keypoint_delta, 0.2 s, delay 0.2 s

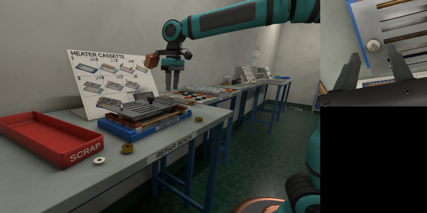R 56 93 706, 0 100 0, -64 0 -77, 44. Camera 217, 1 25 97, 100 -3 0

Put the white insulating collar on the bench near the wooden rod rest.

R501535500499500500499500500
